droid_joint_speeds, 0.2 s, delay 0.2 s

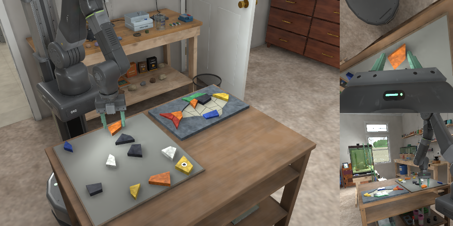R joints -10 38 114 0 28 40, 418 -5 30, 0 0 -100, 51 86 0, 61. Torso joints 483. Base. Camera 1300 -426 719, -65 52 -56, 64 77 -3

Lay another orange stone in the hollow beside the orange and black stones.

[0.00, 0.00, 0.00, 0.00, 0.01, 0.00, 0.81, 0.000, 0.000, 0.000, 0.00]
